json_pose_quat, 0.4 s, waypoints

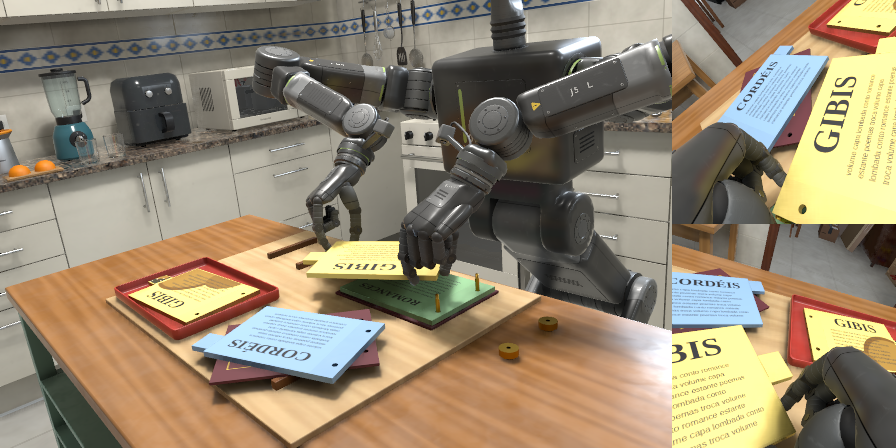R 450 -68 76, 13 32 -94, 96 -28 4, 20, tips 14 23 124, 14 71 125, 7 44 67, -10 41 60, -21 41 54. L 469 144 75, -3 -13 -99, -96 28 0, 21, tips 14 -21 124, 14 -71 126, 7 -44 67, -10 -42 59, -21 -41 54. Base. Camera 1058 671 395, -61 -74 -29, -75 65 -12
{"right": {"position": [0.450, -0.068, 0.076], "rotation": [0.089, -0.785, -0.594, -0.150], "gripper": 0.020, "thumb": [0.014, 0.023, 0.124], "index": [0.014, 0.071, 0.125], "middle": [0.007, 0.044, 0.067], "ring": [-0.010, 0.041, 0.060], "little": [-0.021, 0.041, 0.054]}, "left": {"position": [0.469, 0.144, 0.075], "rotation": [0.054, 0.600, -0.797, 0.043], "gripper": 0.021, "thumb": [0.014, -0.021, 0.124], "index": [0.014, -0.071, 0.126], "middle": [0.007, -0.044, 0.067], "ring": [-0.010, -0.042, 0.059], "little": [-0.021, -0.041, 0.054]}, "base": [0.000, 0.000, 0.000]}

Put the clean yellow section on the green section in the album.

{"right": {"position": [0.434, -0.058, 0.077], "rotation": [0.082, -0.813, -0.556, -0.154], "gripper": 0.006, "thumb": [0.016, 0.028, 0.123], "index": [0.015, 0.065, 0.124], "ring": [-0.010, 0.041, 0.059], "little": [-0.021, 0.040, 0.054]}, "left": {"position": [0.474, 0.148, 0.076], "rotation": [0.056, 0.561, -0.825, 0.040], "gripper": 0.007, "thumb": [0.017, -0.028, 0.123], "index": [0.015, -0.065, 0.125], "little": [-0.021, -0.041, 0.053]}}
